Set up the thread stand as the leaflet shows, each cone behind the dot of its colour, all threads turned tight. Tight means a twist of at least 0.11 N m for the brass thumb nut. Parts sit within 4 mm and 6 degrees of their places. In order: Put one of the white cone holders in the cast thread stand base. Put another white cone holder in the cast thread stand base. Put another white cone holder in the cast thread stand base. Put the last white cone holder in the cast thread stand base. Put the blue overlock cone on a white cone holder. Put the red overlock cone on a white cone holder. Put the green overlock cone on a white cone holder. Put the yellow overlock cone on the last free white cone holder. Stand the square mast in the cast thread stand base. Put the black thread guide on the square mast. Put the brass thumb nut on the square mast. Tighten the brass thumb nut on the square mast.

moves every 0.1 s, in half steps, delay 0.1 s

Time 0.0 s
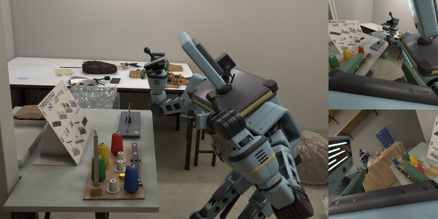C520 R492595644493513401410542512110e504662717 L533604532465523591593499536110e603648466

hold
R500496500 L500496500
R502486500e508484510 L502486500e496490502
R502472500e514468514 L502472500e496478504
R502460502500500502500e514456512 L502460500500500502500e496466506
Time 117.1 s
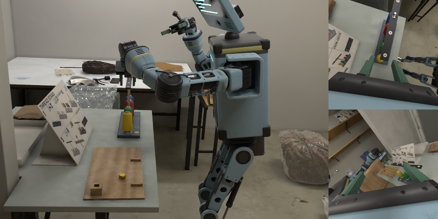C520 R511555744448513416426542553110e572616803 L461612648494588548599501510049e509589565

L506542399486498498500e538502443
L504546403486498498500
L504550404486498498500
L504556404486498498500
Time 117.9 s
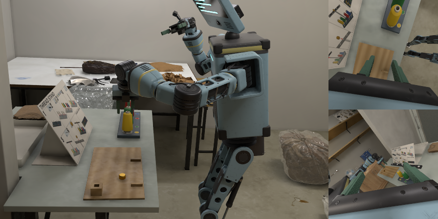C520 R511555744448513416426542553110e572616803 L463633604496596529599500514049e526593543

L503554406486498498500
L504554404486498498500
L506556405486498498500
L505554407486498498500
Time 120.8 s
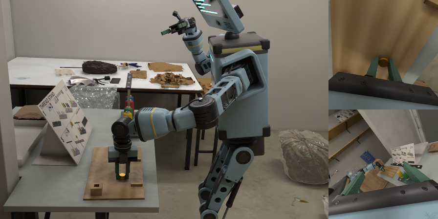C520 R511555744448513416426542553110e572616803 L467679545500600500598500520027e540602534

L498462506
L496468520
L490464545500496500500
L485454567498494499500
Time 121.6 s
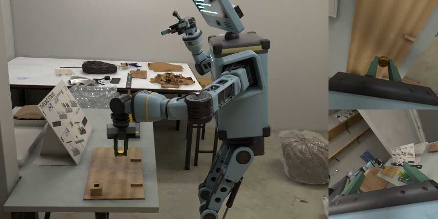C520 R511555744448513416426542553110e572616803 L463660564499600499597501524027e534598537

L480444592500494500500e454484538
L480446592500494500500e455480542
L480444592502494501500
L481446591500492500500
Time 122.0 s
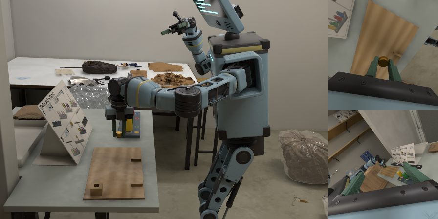C520 R511555744448513416426542553110e572616803 L458648584500600499596500530027e524595545

L481448591500492500500
L480446592500494500500
L482448593500494500500
L482448593500494500500
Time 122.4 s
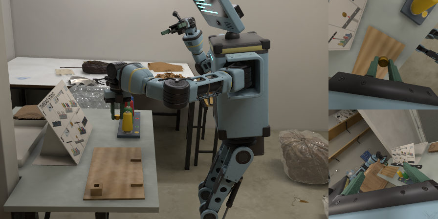C520 R511555744448513416426542553110e572616803 L454636604500600500594500535027e514591558

L484448594500492500500
L484450596499492502500
L484452596501494503500
L486452596502494501500
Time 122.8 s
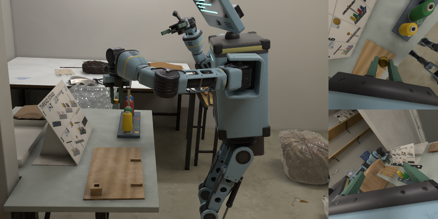C520 R511555744448513416426542553110e572616803 L450625625500600499592500540027e505585574

L489454597500492500500
L493456599499492502500
L503462600499494502500
L513466601500494500500
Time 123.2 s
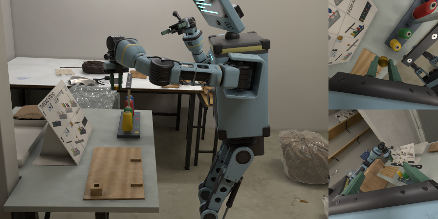C520 R511555744448513416426542553110e572616803 L448615646500600500589500545027e501579594

L524472600500494500500
L533476599501492503500
L542482598502492501500
L546486591500494500500
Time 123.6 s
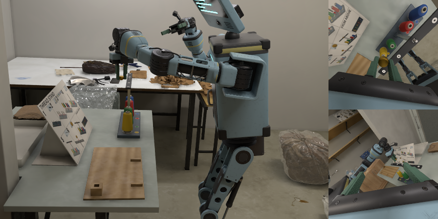C520 R511555744448513416426542553110e572616803 L452609669500600500587500549027e501574613

L542492572500496500500
L532496550500496500500e510484528
L517498525e505484510
hold
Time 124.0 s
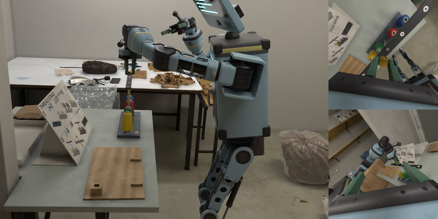C520 R511555744448513416426542553110e572616803 L461607685500600500585500553027e504571624

hold
hold
L492508512
L484516524
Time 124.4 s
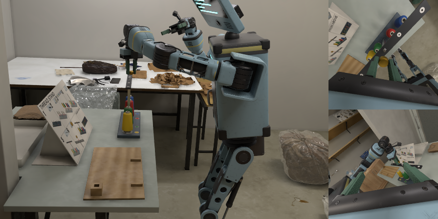C520 R511555744448513416426542553110e572616803 L462606686500600500585500553027e504570624

L486518523
L494516513
L497516503
L500516500
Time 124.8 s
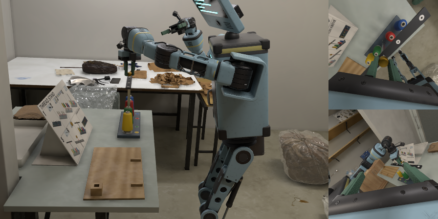C520 R511555744448513416426542553110e572616803 L459610690500600500585500553027e506571631

L500516500
L500514500
L500508500
hold
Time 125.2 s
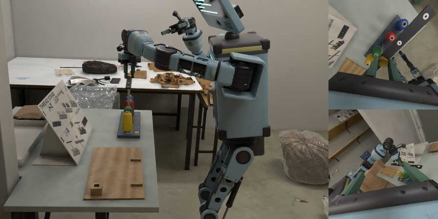C520 R511555744448513416426542553110e572616803 L459613690500600500585500553027e505573630

hold
hold
L500500500500506500500
L500500500500520500500
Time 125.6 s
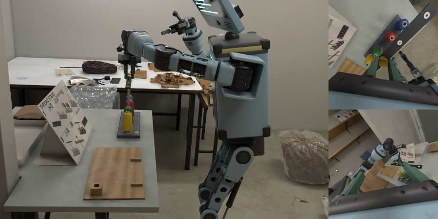C520 R511555744448513416426542553110e572616803 L459614690500600500585500553027e505573630

L500500500500554500500
L500500500500590500500
L500500500498606499500
L500500500498608499500
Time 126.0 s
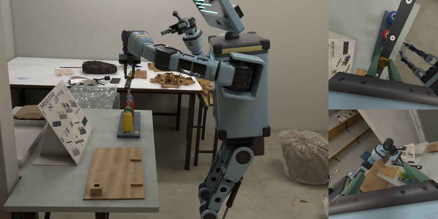C520 R511555744448513416426542553110e572616803 L459614690500600500600500506027e505573630

L500500500499608497500
L500500500499608497500
L500500500499610497500
L503500499499610497500
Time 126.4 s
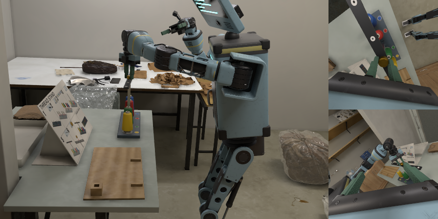C520 R511555744448513416426542553110e572616803 L459614690500600500573500431027e505573630

L503500499499608497500
L501500498499608497500
L501500498497610497500
L501500498497610497500
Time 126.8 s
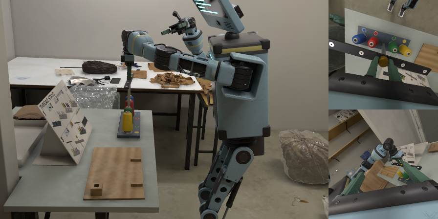C520 R511555744448513416426542553110e572616803 L459614690500600500499500400027e505573630

L501500498499608497500
L501500498498602499500
L501500498498564499500
L501500498498522499500
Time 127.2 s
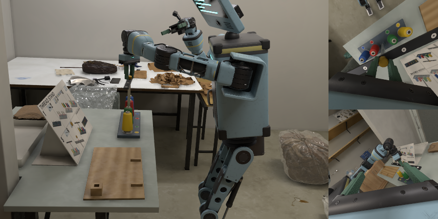C520 R511555744448513416426542553110e572616803 L459614690500600500430500429027e505572630

hold
hold
L500500500498494499510
L500500500499482502509
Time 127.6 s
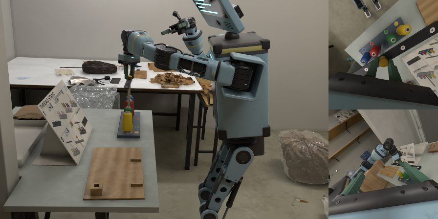C520 R511555744448513416426542553110e572616803 L459614690500600500428500431027e505572630

L500500500499446502500
L501500498499410502500
L500500500500396500500
L500500500500392500500
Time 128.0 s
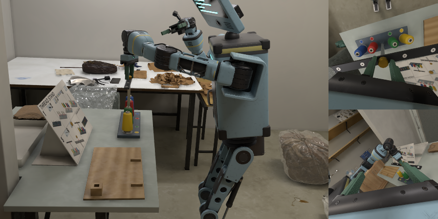C520 R511555744448513416426542553110e572616803 L459614690500600499468499405036e505572630

L502500501499392502500
L502500501499394502500
L500500500501392503500
L500500500501392503500
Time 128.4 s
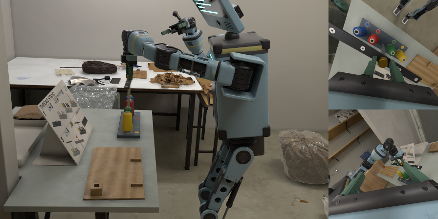C520 R511555744448513416426542553110e572616803 L459614690500600499547499412036e505572630

L500500500500392500500
L500500500500392500500e501508503
L500500500501392503500
L500502500501392503500
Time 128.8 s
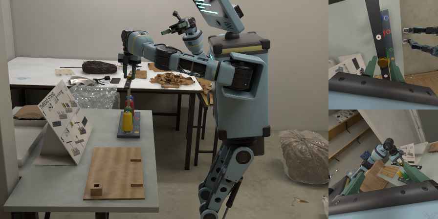C520 R511555744448513416426542553110e572616803 L459614690500600499597500474036e505573630

L498500499500392500500
L500500500500392500500
L500500500499394502500
L500500500499394502500
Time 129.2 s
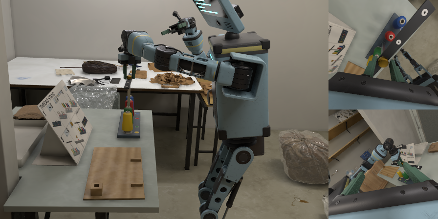C520 R511555744448513416426542553110e572616803 L459614690500600500585500553036e505573630

L500500500499392502500
L500500500499392502500
L500500500502392501500
L500500500502392501500
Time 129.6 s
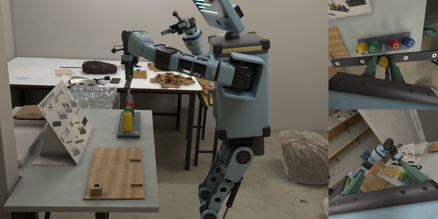C520 R511555744448513416426542553110e572616803 L459614690500600499520501598036e505573630

L500500500500392500500
L500500500499392502500
L500500500499392502500
L500500500500394500500
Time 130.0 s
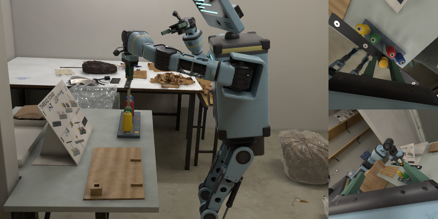C520 R511555744448513416426542553110e572616803 L459614690499600500443500582036e505573630

L500500500500394500500
L500500500499392502500
L500500500499392502500
L500500500500400500500
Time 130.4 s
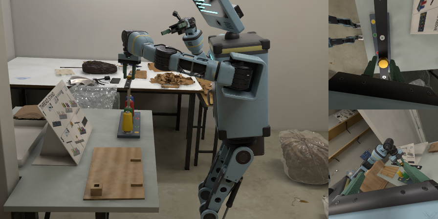C520 R511555744448513416426542553110e572616803 L459614690500600499401500515036e505573630

L500500500500438500500
L500500500500478500500
hold
hold
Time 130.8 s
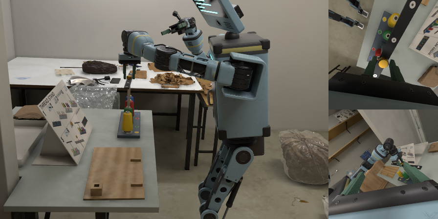C520 R511555744448513416426542553110e572616803 L459614690500600499403500477036e505573630

L500500500500508500464
L500500500500520500500
L500500500500554500500
L500500500500588500500
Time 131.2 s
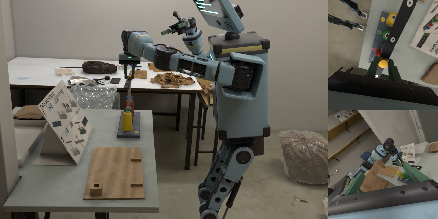C520 R511555744448513416426542553110e572616803 L459614690500600499401500489027e505573630

L500500500501604498500
L500500500501608498500
L502500501501608498500
L502500501499608497500
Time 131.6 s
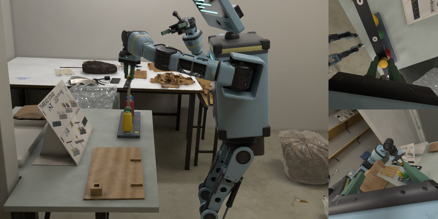C520 R511555744448513416426542553110e572616803 L459614690499600500421500562027e505573630

L502500501499608497500
L503500499499608497500
L501500498499608497500
L501500498499608497500
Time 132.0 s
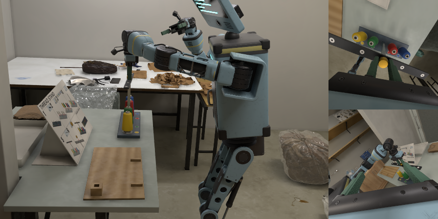C520 R511555744448513416426542553110e572616803 L459614690500600500491500600027e505573630

L501500498498606499500
L501500498498606499500
L501500498498608499500
L500500500498608499500
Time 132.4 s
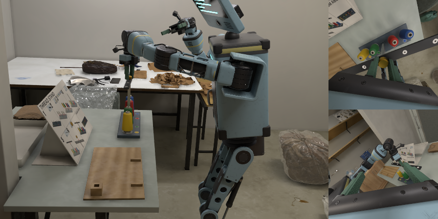C520 R511555744448513416426542553110e572616803 L459614690500600500566500575027e505573630

L500500500498608499500
L500500500498608499500
L501500498501608498500
L501500498501608498500
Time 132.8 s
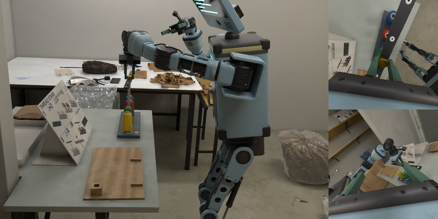C520 R511555744448513416426542553110e572616803 L459614690500600500600500503027e505572630

L500500500499608497500
L500500500498608499500
L502500501499608497500
L501500498499608497500
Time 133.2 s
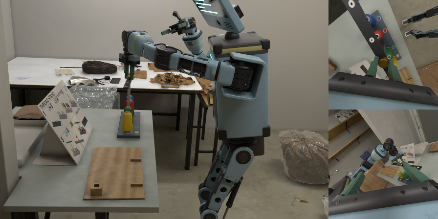C520 R511555744448513416426542553110e572616803 L459614690499600500571500429027e505572630

L501500498499608497500
L501500498499606497500
L501500498498606499500
L501500498498608499500
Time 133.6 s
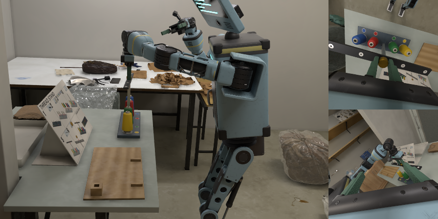C520 R511555744448513416426542553110e572616803 L459614690500600500498500400027e505572630

L501500498496608499500
L501500498496600499500
L501500498498562499500
L500500500498522499500
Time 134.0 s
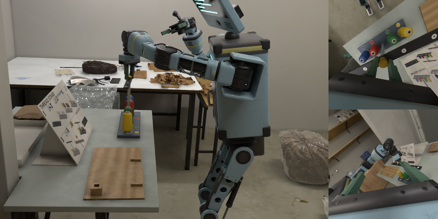C520 R511555744448513416426542553110e572616803 L459614690500600500430500428027e505572630

hold
hold
L501500498499494502510
L501500498499480502509
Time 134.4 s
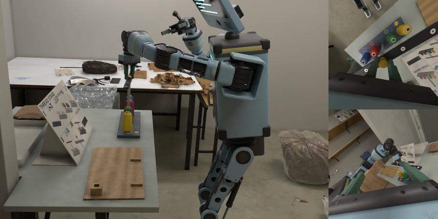C520 R511555744448513416426542553110e572616803 L459614690500600500428500431027e505572630

L498500499500446500500
L500500500500412500500
L502500501499396502500
L500500500499392502500e501506503
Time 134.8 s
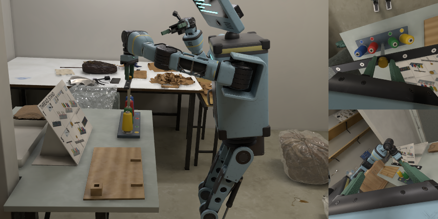C520 R511555744448513416426542553110e572616803 L459614690500600499468499405036e505572630

L500500500500392500500
L500500500500392500500
L500500500499392502500
L500500500501392503500
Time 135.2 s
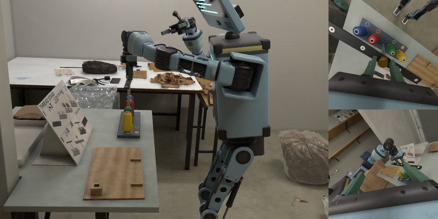C520 R511555744448513416426542553110e572616803 L459614690500600499548499412036e505573630

L500500500501392503500
L500500500500392500500
L500500500500394500500
L500500500501394503500
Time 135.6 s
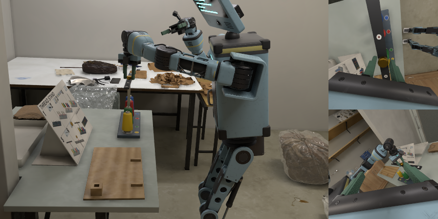C520 R511555744448513416426542553110e572616803 L459614690500600499597499474036e505573630

L500500500501392503500
L500500500500392500500
L500500500500392500500
L499500502499392502500
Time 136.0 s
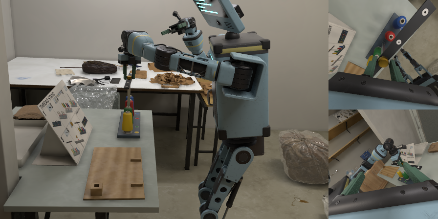C520 R511555744448513416426542553110e572616803 L459614690500600500585500552036e505573630

L500500500499392502500
L500500500499392502500
L500500500499392502500
L500500500502394501500
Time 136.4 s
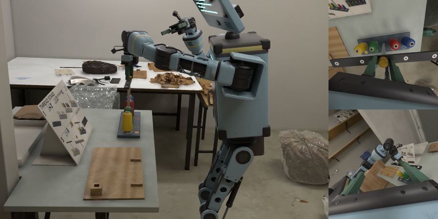C520 R511555744448513416426542553110e572616803 L459614690500600499520501598036e505573630

L500498500502394501500e499508497
L500500500499392502500
L502502501499392502500
L500500500500392500500
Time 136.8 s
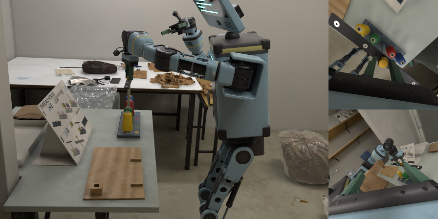C520 R511555744448513416426542553110e572616803 L459614690499600499443500582036e505574630

L500500500500392500500
L500500500500392500500
L500500500499392502500
L500500500499400502500
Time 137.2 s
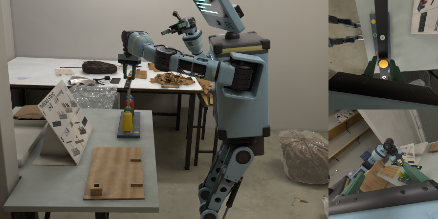C520 R511555744448513416426542553110e572616803 L459614690500600499401500514036e505574630

L500500500500438500500
L500500500
hold
hold
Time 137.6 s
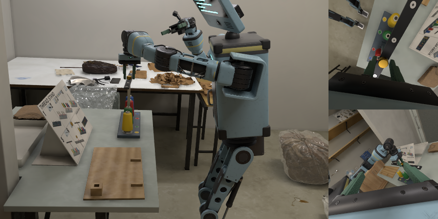C520 R511555744448513416426542553110e572616803 L459614690500600499403500477036e505574631

L500500500500506500464
L500500500500520500500
L500500500500554500500
L500500500500588500500
